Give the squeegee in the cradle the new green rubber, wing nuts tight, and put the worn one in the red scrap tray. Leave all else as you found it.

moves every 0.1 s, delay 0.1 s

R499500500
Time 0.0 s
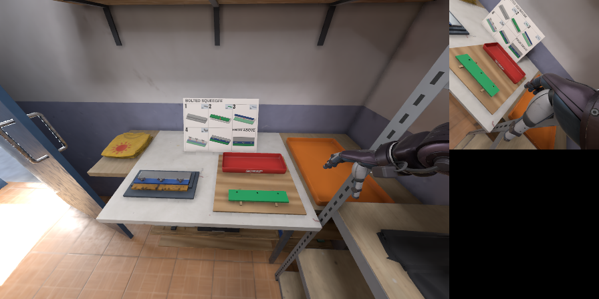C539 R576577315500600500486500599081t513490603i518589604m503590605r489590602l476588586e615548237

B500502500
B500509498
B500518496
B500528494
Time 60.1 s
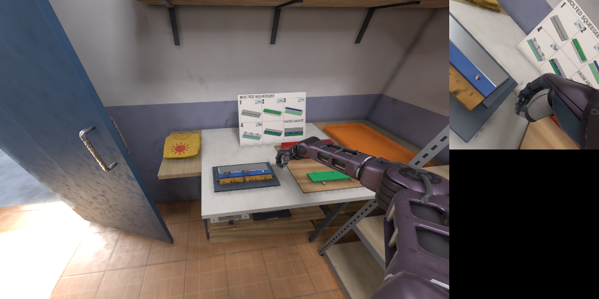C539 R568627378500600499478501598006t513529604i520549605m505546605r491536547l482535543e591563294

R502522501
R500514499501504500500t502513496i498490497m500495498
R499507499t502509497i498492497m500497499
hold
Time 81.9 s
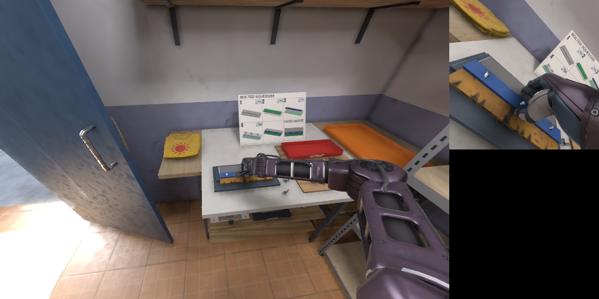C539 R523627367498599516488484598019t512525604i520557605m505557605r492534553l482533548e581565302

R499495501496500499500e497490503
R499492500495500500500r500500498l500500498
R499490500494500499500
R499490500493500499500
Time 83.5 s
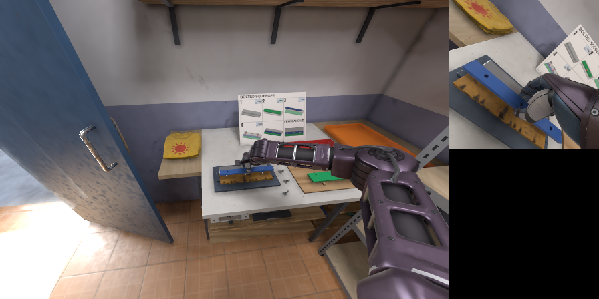C539 R524619363500600500488500599019t512525605i520556605m505557605r491535548l482535543e581557302

R505521451
R504529455500500501500
R503531468
R501528482500500501500
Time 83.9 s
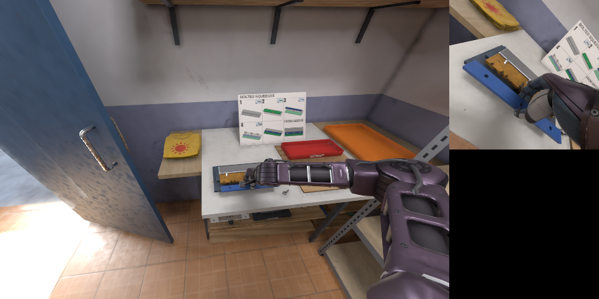C539 R526626345498600501488499599019t512525605i520556605m505557605r491535548l482535543e589561296

R500520493
R499513498
hold
hold
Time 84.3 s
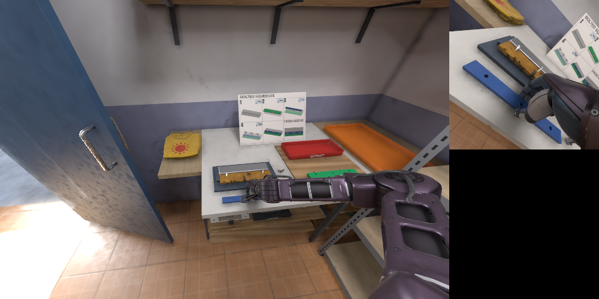C539 R526635340497600501488499599019t512525605i520556605m505557605r491535548l482535543e590566294

hold
R499500499t502520493i499490497m500491497r500501499
Rt501507498i500496499m500497499r500500499
Rt500499500i500501500m500501500r500499500
Rt500497500i500503500m500503500r500499500
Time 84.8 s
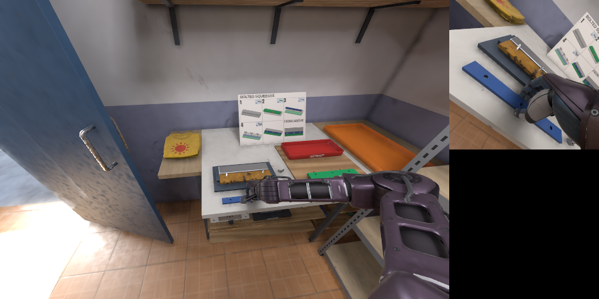C539 R526635340497600501488499599020t512524605i520557606m505557605r491536547l482535543e590567295

Rt500495500i500505500m500505500
Rt500490500i500507500m500508500r500499502l500499501
Rt501490500i500504500m500504500r500499505l500498504
Rt501492500m500501500l500499504
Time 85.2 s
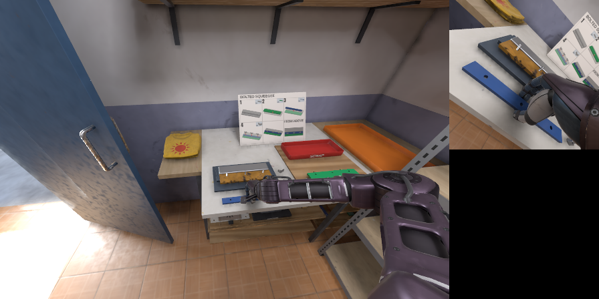C539 R526635340497600501488499599030t512519605i520562606m505563605r491535548l482534543e590567295

R500498500i500499500
R500493500t500501500r500500502
R499485499t500503500m500499500r500500502l500500501e502488500
R499474499l500500501
